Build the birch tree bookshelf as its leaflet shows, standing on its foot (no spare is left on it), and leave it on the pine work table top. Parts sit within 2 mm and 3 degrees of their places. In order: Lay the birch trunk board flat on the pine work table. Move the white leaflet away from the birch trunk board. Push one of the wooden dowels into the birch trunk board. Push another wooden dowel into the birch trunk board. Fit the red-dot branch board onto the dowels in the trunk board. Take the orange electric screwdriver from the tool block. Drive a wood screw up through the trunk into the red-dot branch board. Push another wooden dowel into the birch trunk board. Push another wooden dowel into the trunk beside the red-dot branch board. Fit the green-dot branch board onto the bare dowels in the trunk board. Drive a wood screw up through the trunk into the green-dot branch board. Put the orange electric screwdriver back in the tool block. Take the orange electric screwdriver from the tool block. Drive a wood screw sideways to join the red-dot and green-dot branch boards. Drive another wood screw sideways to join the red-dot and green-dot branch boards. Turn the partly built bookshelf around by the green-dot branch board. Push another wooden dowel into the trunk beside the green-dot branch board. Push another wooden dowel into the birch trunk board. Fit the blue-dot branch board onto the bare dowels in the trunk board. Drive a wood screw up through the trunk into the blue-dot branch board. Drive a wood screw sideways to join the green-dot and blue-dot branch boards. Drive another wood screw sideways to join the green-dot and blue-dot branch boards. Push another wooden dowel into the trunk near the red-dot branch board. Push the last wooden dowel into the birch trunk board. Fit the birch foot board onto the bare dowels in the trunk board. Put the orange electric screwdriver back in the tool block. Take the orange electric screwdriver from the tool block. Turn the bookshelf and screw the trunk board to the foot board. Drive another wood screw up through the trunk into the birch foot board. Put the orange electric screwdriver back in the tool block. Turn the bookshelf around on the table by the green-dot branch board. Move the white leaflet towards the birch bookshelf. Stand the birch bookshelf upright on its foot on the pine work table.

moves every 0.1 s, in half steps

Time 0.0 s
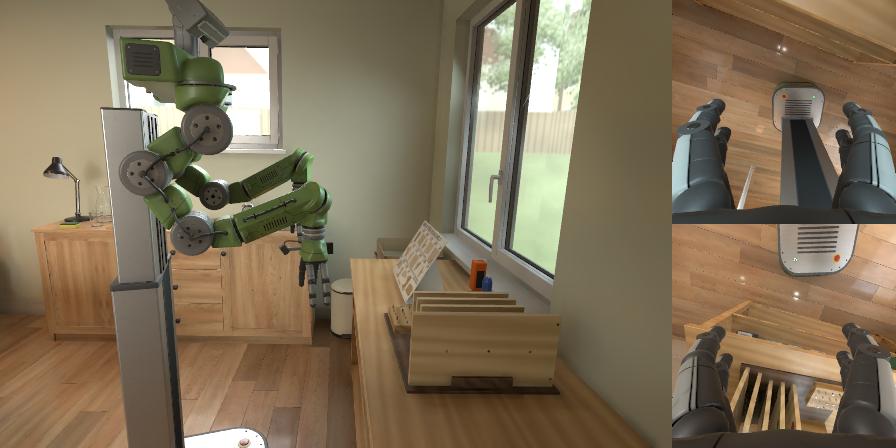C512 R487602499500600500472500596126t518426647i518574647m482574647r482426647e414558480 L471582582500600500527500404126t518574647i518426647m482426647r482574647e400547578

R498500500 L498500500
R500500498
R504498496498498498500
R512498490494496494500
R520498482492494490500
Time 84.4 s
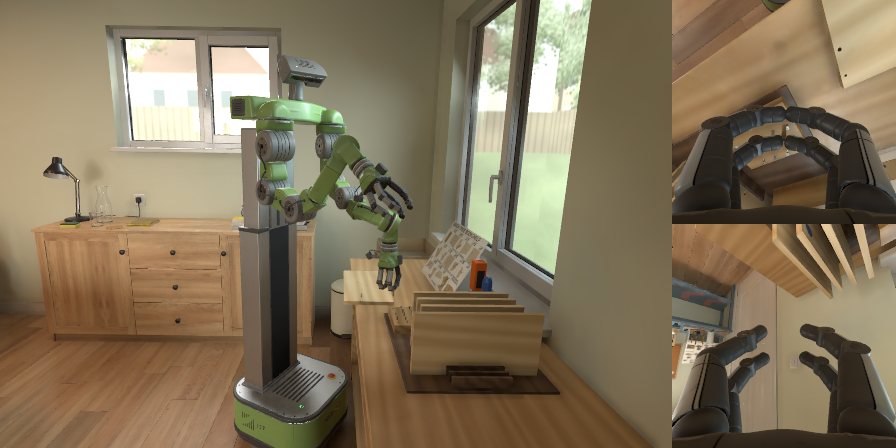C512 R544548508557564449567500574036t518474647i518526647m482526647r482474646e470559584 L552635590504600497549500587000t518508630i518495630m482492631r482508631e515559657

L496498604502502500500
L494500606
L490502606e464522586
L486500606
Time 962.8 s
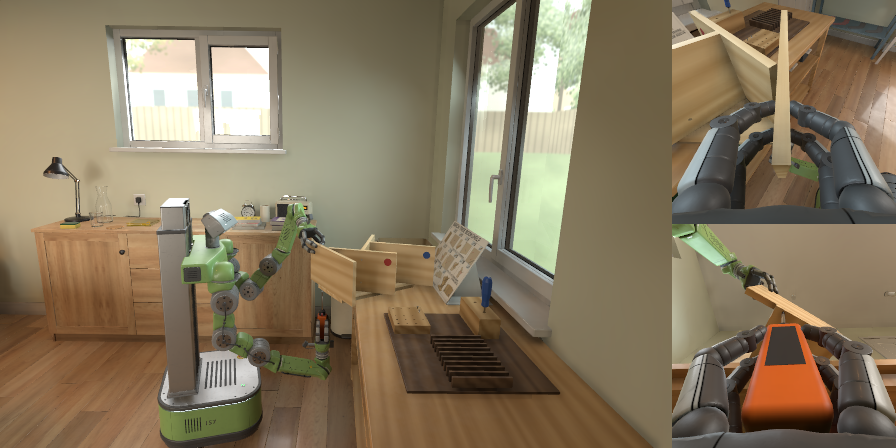C512 R489698655500400500499500400034t519475645i518526645m482526645r482476645e419730641 L481618666543552426414501450008t519510646i518486646m482486646r482510645e420654718

hold
hold
R500470502
hold
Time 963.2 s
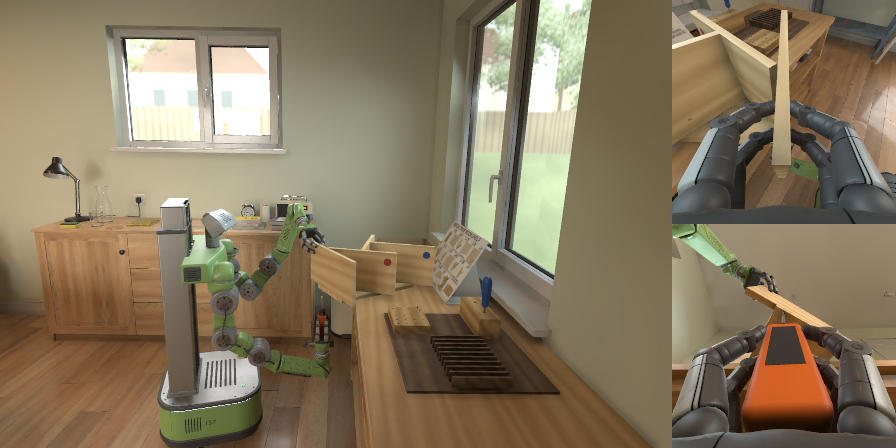C512 R489697655500400500499500400034t519475644i518526645m482526645r482476645e419730641 L481618666543552426414501450008t519510646i518486646m482486646r482510645e420654718

hold
R498472500
hold
R498472500
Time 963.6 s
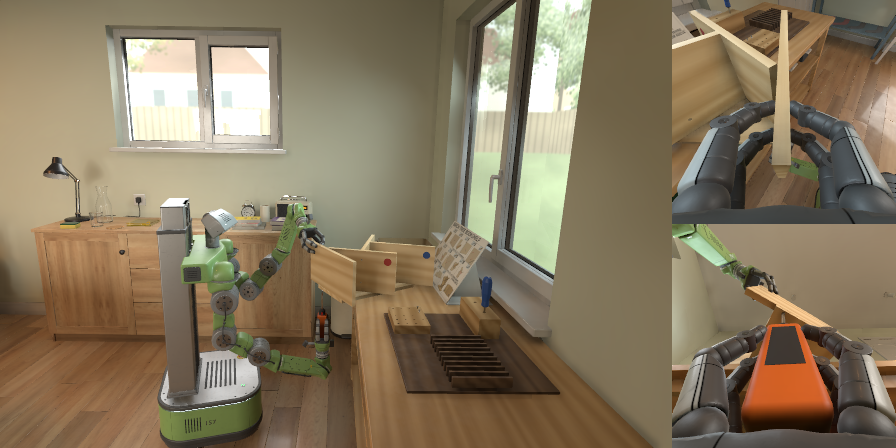C512 R489697655500400500499500400034t519475645i518526645m482526645r482476645e419730641 L481618666543552426414501450008t519510646i518486646m482486646r482510645e420654718

hold
R500472500
R500472500
hold
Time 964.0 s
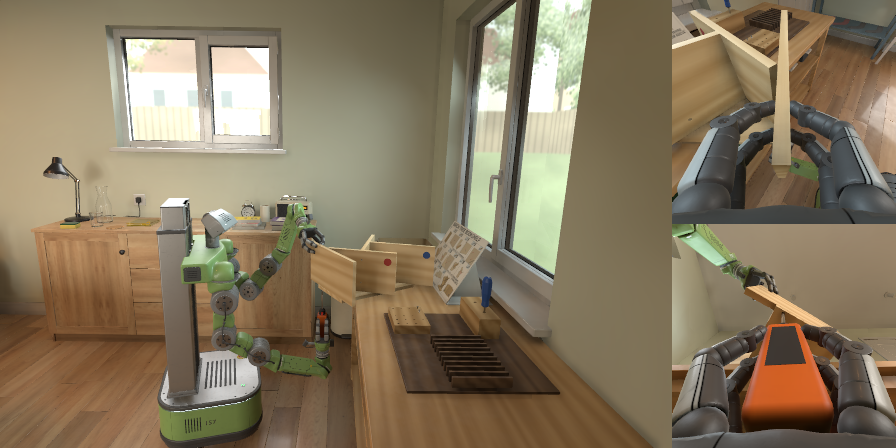C512 R489697655500400500499500400034t519475645i518526645m482526645r482476645e419730641 L481618666543552426414501450008t519510646i518486646m482486646r482510645e420654718

R498470502
hold
hold
hold
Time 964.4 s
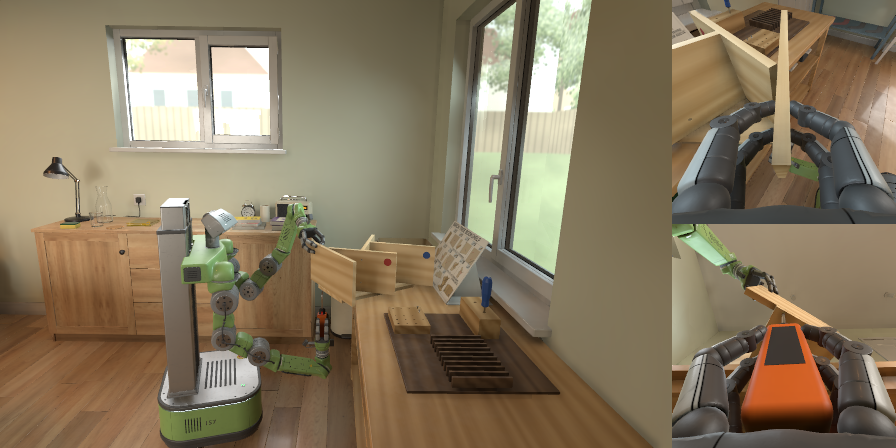C512 R489696655500400500499500400034t519475645i518526645m482526645r482476645e419730641 L481618666543552426414501450008t519510646i518486646m482486646r482510645e420654718

R500472500
R500470500 L502518500
hold
hold
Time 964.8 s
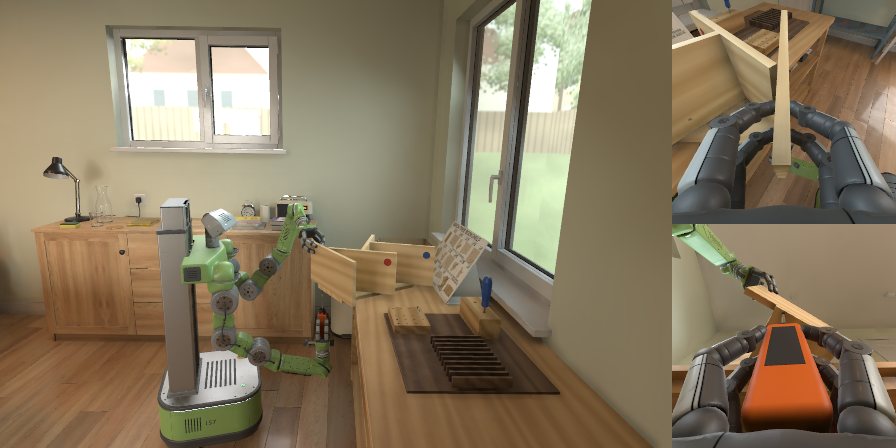C512 R489696655500400500499500400034t519475645i518526645m482526645r482476645e419730641 L481618666543552426413501450008t519510646i518486646m482486646r482510645e420654718

R498470500
hold
hold
R498470500
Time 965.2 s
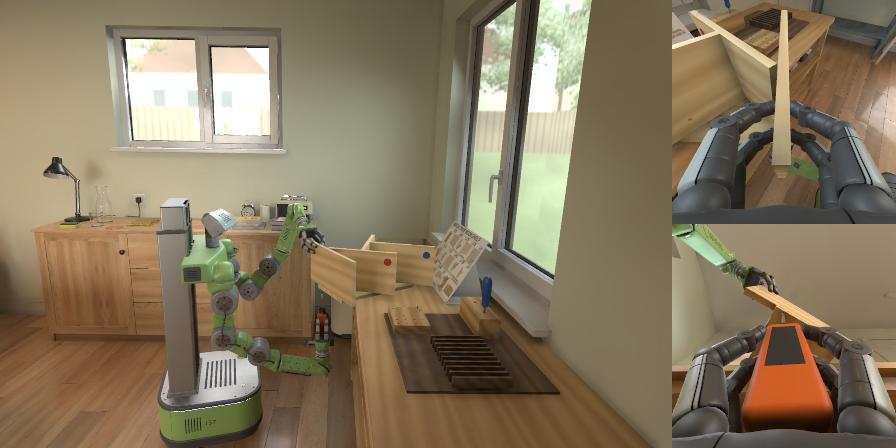C512 R489696655500400500499500400034t519475645i518525645m482526645r482476645e418729641 L481618666543552426413501450008t519510646i518486646m482486646r482510645e420654718

hold
R500470502
R500470502
hold
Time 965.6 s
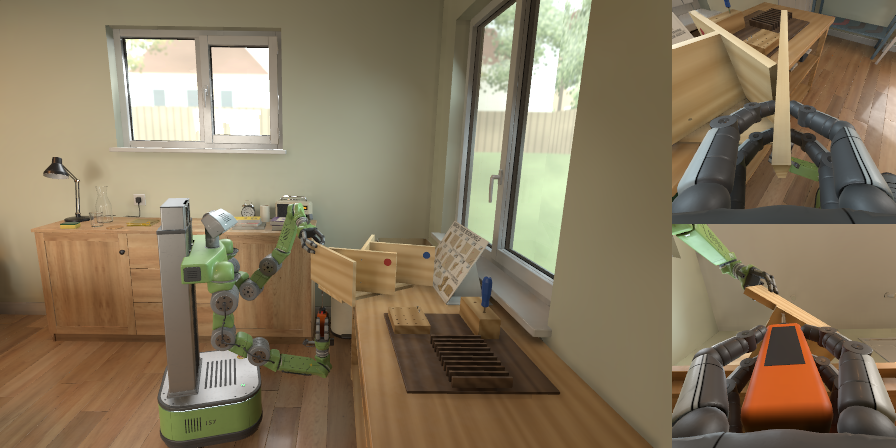C512 R489695655500400500498500400034t519475645i518525645m482526645r482476645e418729641 L481618666543552426413501450008t519510646i518486646m482486646r482510645e420654718

R498470500
hold
hold
hold
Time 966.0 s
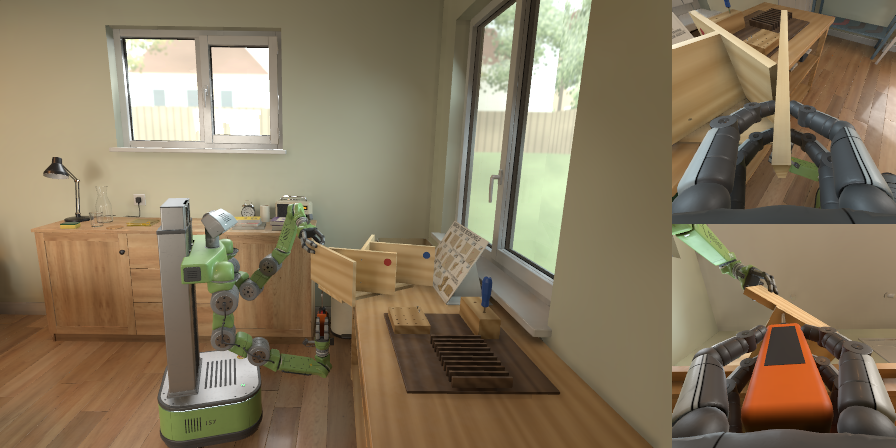C512 R489695655500400500498500400034t519475645i518525645m482526645r482476645e418729640 L481618666543552426413501450008t519510646i518486646m482486646r482510645e420654718

R498470500
hold
hold
R500470502
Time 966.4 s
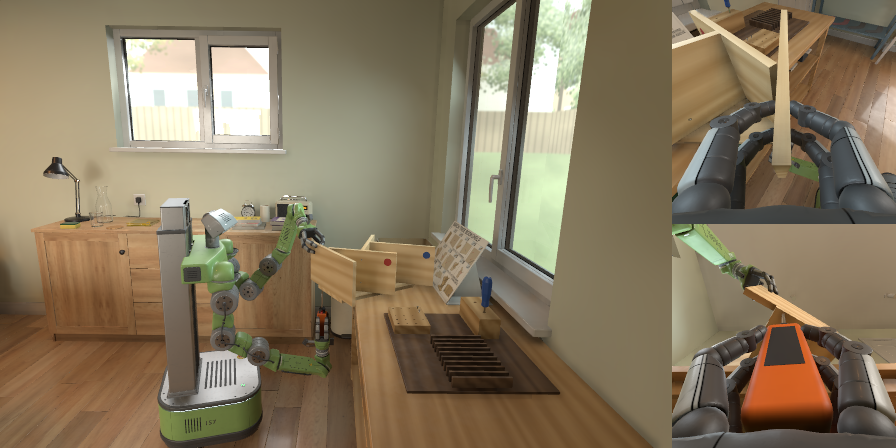C512 R489695655500400500498500400034t519475645i518525645m482526645r482476645e418729640 L481618666543552426413501450008t519510646i518486646m482487646r482510645e420654718

hold
hold
R498470500
hold
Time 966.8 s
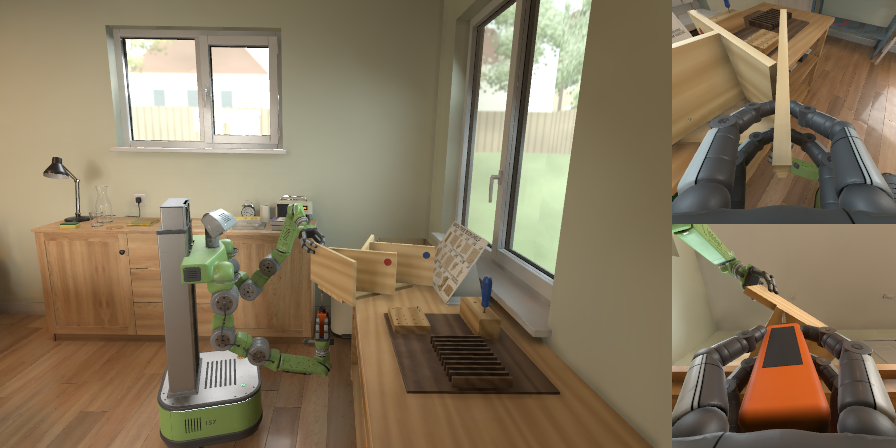C512 R489695655500400499497501400034t519475645i518525644m482526645r482477645e418729641 L481618666543552426413501450008t519510646i518486646m482487646r482510645e420654718

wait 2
L504514502
R500470502
L502510502
L502510502
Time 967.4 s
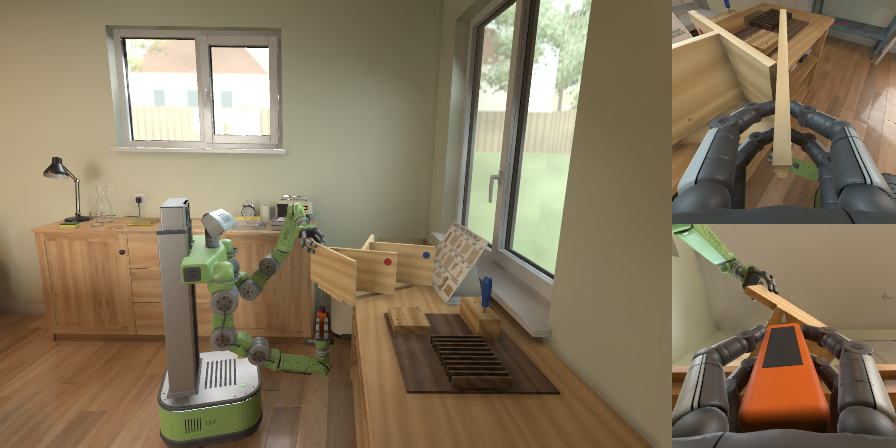C512 R489694655500400499497501400034t519475645i518525644m482526645r482477645e418729641 L481617666543552426414500450008t519510646i518486646m482487646r482510645e420654718

R498478500 L502508502
R498484502 L502506502
R498490502 L502504502
R498496502 L502502502
